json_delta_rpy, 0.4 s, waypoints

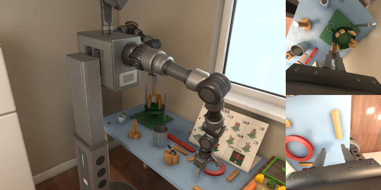R 184 -580 850, 0 11 -99, -100 -6 0, 49. L 483 60 1090, 0 -3 -100, 92 38 -1, 11. Base. Camera -642 -1034 1667, 62 67 -40, 74 -68 1

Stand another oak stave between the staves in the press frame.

{"right": {"position": {"x": -25.4, "y": -48.5, "z": -39.5}, "rotation": {"roll": -6.1, "pitch": 0.0, "yaw": 0.3}}, "left": {"position": {"x": 5.5, "y": 10.3, "z": -16.9}, "rotation": {"roll": 1.6, "pitch": 0.1, "yaw": 6.0}, "grip": 0.00}}
